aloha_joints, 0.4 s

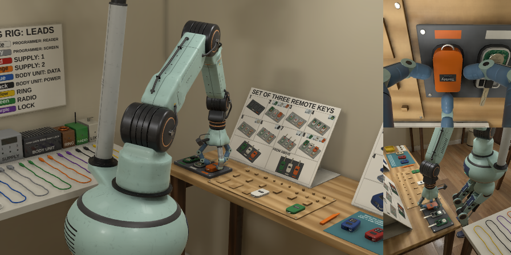R joints -43 47 91 -8 37 -29, 383 383 19, 0 0 -100, 20 98 0, 46, tips 0 -31 133, 27 16 133, -26 16 132. Torso joints 287. Base. Camera -509 -1327 770, 40 87 -30, 91 -41 2
[-0.752, 0.825, 1.587, -0.143, 0.639, -0.506, 0.33, 0.000, -0.031, 0.133, 0.027, 0.016, 0.133, -0.026, 0.016, 0.132, 0.287, 0.000, 0.000, 0.000]

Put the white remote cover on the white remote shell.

[-0.741, 0.792, 1.613, -0.140, 0.645, -0.519, 0.33, 0.000, -0.031, 0.133, 0.028, 0.017, 0.133, -0.027, 0.015, 0.132, 0.287, 0.000, 0.000, 0.000]
